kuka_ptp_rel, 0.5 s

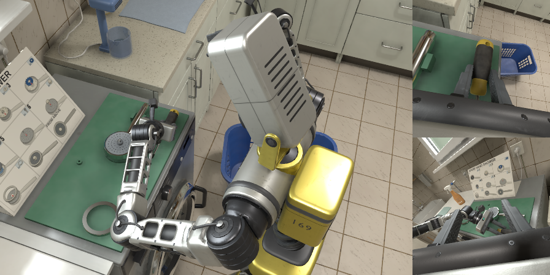R joints 7 42 48 127 -74 84 0, 361 -314 1183, 69 71 -17, 64 -70 -31, 70. L joints 57 7 -71 82 -109 49 -21, 452 -174 899, 10 -76 -64, -99 -13 0, 30. Torso joints 414. Base. Camera -57 604 1996, 26 -57 -78, -89 -46 3

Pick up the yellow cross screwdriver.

R: PTP_REL {A1 13.20, A2 3.68, A3 -25.09, A4 -23.79, A5 7.72, A6 10.41, A7 -34.41}
R: GRIP(51.9)
L: PTP_REL {A1 -3.91, A2 6.72, A3 7.48, A4 9.98, A5 8.39, A6 -6.55, A7 -7.14}
L: GRIP(19.6)
